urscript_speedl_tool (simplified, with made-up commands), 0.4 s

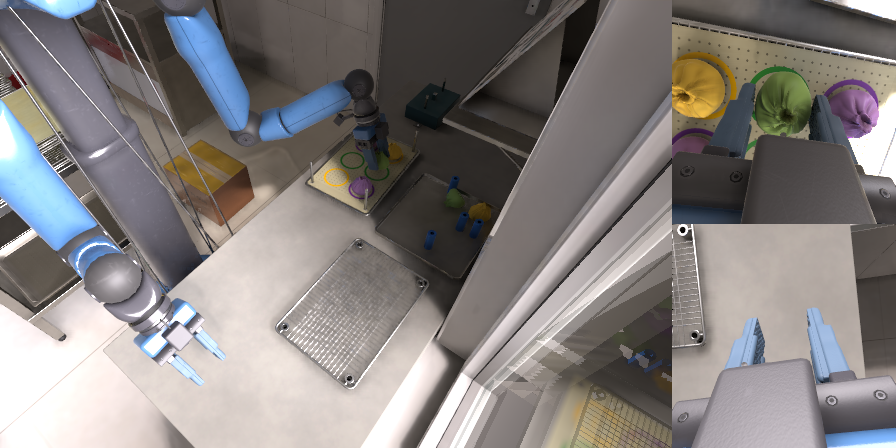R -233 702 226, 47 82 -32, -57 1 -82, 42. L 116 779 828, 28 94 -20, -57 0 -82, 51. Base. Camera 848, -1 79 61, 100 1 0

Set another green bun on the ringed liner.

right: speedl(in_tool([0.000, 0.000, 0.000, 0.00, 0.00, 0.00]), a=5)
right: rq_move(141)
left: speedl(in_tool([-0.012, -0.007, -0.005, 0.00, 0.00, 0.00]), a=5)
left: rq_move(120)
set_base([0.000, 0.000, 0.000])
